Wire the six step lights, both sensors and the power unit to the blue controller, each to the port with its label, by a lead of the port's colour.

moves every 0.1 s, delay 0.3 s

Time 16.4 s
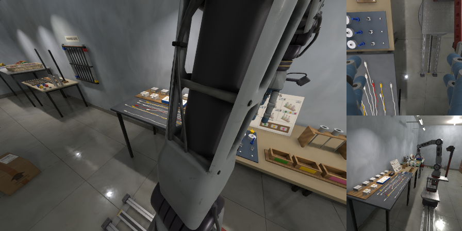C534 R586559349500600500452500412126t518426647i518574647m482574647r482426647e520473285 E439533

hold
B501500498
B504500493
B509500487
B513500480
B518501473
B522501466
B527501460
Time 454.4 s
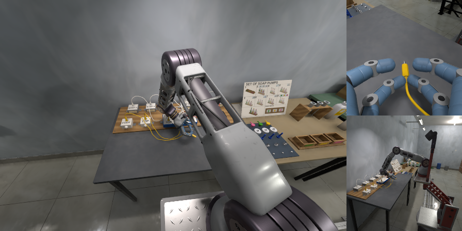C545 R534651363574556463449512415023t518481631i518519630m482512647r482495644e509534340 E494545

R503487514515489506500
R500488514515489507500
R498489515514490508500
R495491515513491510500
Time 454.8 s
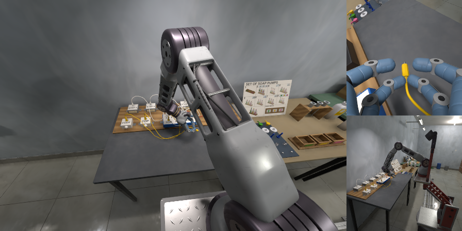C545 R537645370575565489461530413023t518481631i518519630m482512647r482495644e511521334 E494545

R492492514512491511500
R489492514511491512500
R487493515510491513500
R485493514509491514500
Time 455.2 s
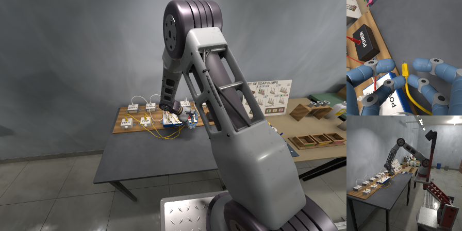C545 R535641377565575514469543415023t518481631i518519630m482512647r482495644e514510327 E494545

R482494513509491515500
R480494513507492516500
R479495513506492516500
R478495513505492517500
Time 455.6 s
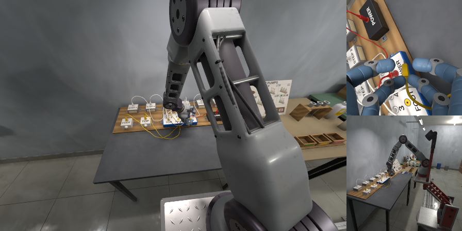C545 R528638384546582533471549418023t518481631i518519630m482512647r482495644e518502322 E494545

R478495513503493518500
R479494515501493518500
R479494515500493518500
R481495516499493518500
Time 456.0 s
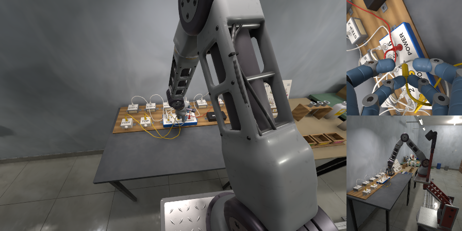C545 R518636390520588544468548418023t518481631i518519630m482512647r482495644e523498320 E494545

R484494518498493518500
R489494518496494516500
R494495516494494515500
R501495513490494513500
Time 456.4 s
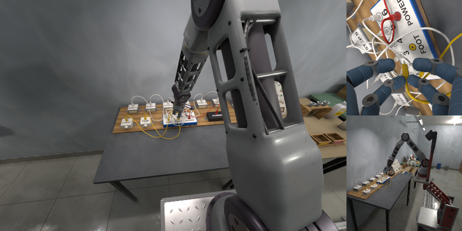C545 R509634396492590544465539415023t518481631i518519630m482512647r482495644e529498321 E494545

R509495510488494512500
R517499504486495510500
R524504499484496507500
R523515495484496504500
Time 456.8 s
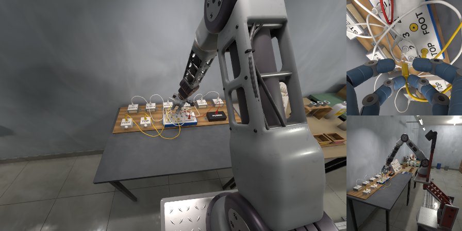C545 R506632402470590532466521408023t518481631i518519630m482512647r482495644e537501326 E494545

R518529495487497501500
R508533497493499500500
R500528499
R497517499
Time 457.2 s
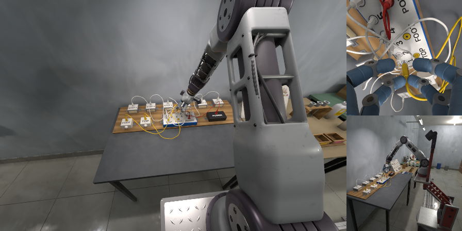C545 R515636401461591509471497404023t518481631i518519630m482512647r482495644e545510334 E494545

hold
R500500500500500500500
hold
hold
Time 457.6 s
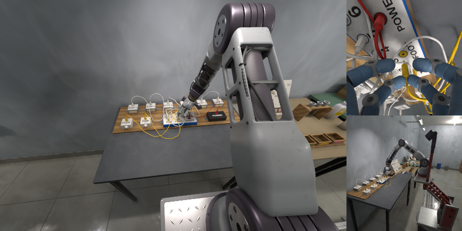C545 R516646400461592505471493404023t518481631i518519630m482512647r482495644e544515338 E494545

R500500500
hold
hold
hold
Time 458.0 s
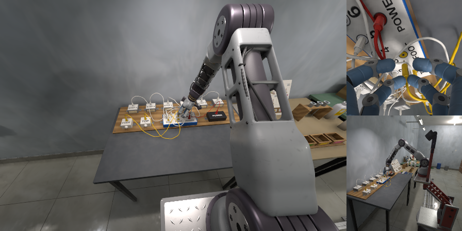C545 R516646400461592505472493404023t518481631i518519630m482512647r482495644e544515338 E494545

R501503500499500499500
R501507500
R501508500499500499500
R501507500
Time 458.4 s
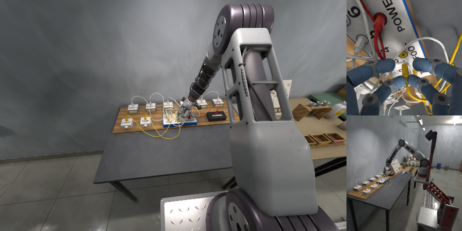C545 R516647400461592505471493404023t518481631i518519630m482512647r482495644e544515338 E494545

R500506500
R500505500
R500505500
R500506500
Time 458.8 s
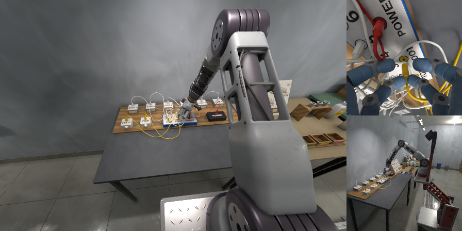C545 R516650400462592504471492405022t518481631i518519630m482512647r482495644e544517340 E494545

R500507500
R500509499
R500510499m500492496
R500510499
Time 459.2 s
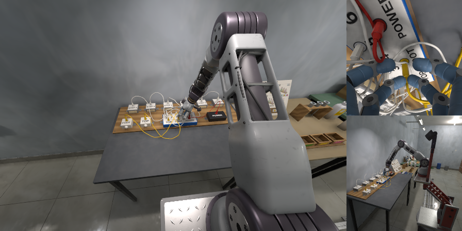C545 R516652400462592504471492404022t518481630i518519630m482512646r482495643e544519341 E494545

R500512499r500504499
R500513499m500492496r500502500
R499514499m500493496r500503500
R499516498
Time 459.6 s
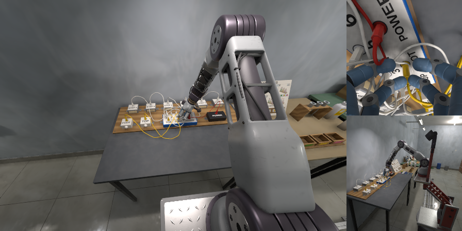C545 R517654401462592504471493405022t518481630i518519630m482513645r482497641e544520342 E494545

R498514498
R498512498
R498504498
R498496498
